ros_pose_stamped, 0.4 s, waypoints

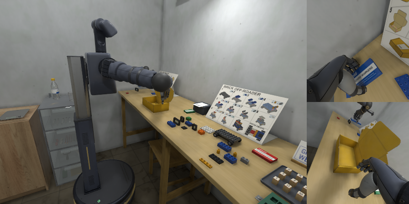R 476 -144 126, 4 8 -100, 49 87 9, 70, tips 15 4 125, 21 89 126, 4 89 125, -13 90 122, -28 91 108. L 603 541 119, 0 0 -100, -3 -100 0, 52, tips 15 -7 124, 21 -74 125, 4 -74 125, -13 -74 121, -28 -70 109. Base. Camera -94 -1082 477, 44 84 -32, 89 -45 3
right_pose: {position: {x: 0.4762, y: -0.1441, z: 0.1261}, orientation: {x: 0.252, y: 0.967, z: 0.044, w: 0.011}}
right_gripper: {position: 0.0701}
right_thumb: {thumb_x: 0.0151, thumb_y: 0.0039, thumb_z: 0.1246}
right_index: {index_x: 0.0208, index_y: 0.0889, index_z: 0.1258}
right_middle: {middle_x: 0.0035, middle_y: 0.0891, middle_z: 0.1254}
right_ring: {ring_x: -0.0128, ring_y: 0.0899, ring_z: 0.1218}
right_little: {little_x: -0.0278, little_y: 0.0915, little_z: 0.1084}
left_pose: {position: {x: 0.6030, y: 0.5413, z: 0.1194}, orientation: {x: 1.000, y: -0.013, z: 0.000, w: 0.000}}
left_gripper: {position: 0.0523}
left_thumb: {thumb_x: 0.0153, thumb_y: -0.0068, thumb_z: 0.1243}
left_index: {index_x: 0.0206, index_y: -0.0741, index_z: 0.1254}
left_middle: {middle_x: 0.0037, middle_y: -0.0741, middle_z: 0.1250}
left_ring: {ring_x: -0.0129, ring_y: -0.0739, ring_z: 0.1212}
left_little: {little_x: -0.0280, little_y: -0.0696, little_z: 0.1092}
base: {forward: 0.0000, left: 0.0000, turn_left: 0.000}

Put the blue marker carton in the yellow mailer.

right_pose: {position: {x: 0.4754, y: -0.1443, z: 0.1267}, orientation: {x: 0.252, y: 0.967, z: 0.044, w: 0.011}}
right_gripper: {position: 0.0706}
right_thumb: {thumb_x: 0.0153, thumb_y: 0.0035, thumb_z: 0.1248}
right_index: {index_x: 0.0207, index_y: 0.0891, index_z: 0.1258}
right_middle: {middle_x: 0.0036, middle_y: 0.0893, middle_z: 0.1255}
right_ring: {ring_x: -0.0127, ring_y: 0.0901, ring_z: 0.1218}
right_little: {little_x: -0.0277, little_y: 0.0917, little_z: 0.1084}
left_pose: {position: {x: 0.5545, y: 0.3948, z: 0.1250}, orientation: {x: 0.971, y: -0.238, z: -0.002, w: 0.002}}
left_gripper: {position: 0.0376}
left_thumb: {thumb_x: 0.0156, thumb_y: -0.0221, thumb_z: 0.1235}
left_index: {index_x: 0.0211, index_y: -0.0645, index_z: 0.1243}
left_middle: {middle_x: 0.0039, middle_y: -0.0703, middle_z: 0.1241}
left_ring: {ring_x: -0.0127, ring_y: -0.0727, ring_z: 0.1208}
left_little: {little_x: -0.0279, little_y: -0.0702, little_z: 0.1092}
